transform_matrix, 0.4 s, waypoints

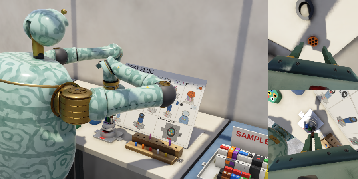R 379 -52 118, 1 -1 -100, 95 -30 1, 10. L 638 236 77, 0 1 -100, 80 61 1, 65. Base. Camera -456 -1060 748, 64 67 -37, 73 -69 2
right matrix: 0.304 0.953 0.005 0.379 0.953 -0.304 -0.015 -0.052 -0.012 0.010 -1.000 0.118; gripper: 0.010
left matrix: -0.606 0.795 -0.001 0.638 0.795 0.606 0.012 0.236 0.010 0.007 -1.000 0.077; gripper: 0.065
base: 0.000 0.000 0.000

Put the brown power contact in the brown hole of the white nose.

right matrix: 0.304 0.953 0.003 0.379 0.953 -0.304 -0.021 -0.052 -0.019 0.009 -1.000 0.114; gripper: 0.007
left matrix: -0.606 0.795 -0.001 0.638 0.795 0.606 0.012 0.236 0.010 0.007 -1.000 0.076
base: 0.000 0.000 -0.001
